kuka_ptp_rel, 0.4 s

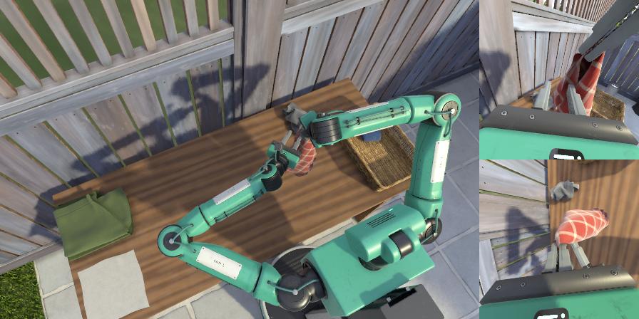R joints 137 19 -94 102 103 -97 163, 510 -32 1330, 51 -16 -84, -86 -16 -49, 2. L joints 96 45 -79 130 43 -37 60, 533 -13 1251, 57 -80 -18, -82 -58 0, 31. Torso joints 637. Base. Camera 75 438 2326, 39 -19 -90, -43 -90 1

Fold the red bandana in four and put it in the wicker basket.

R: GRIP(2.3)
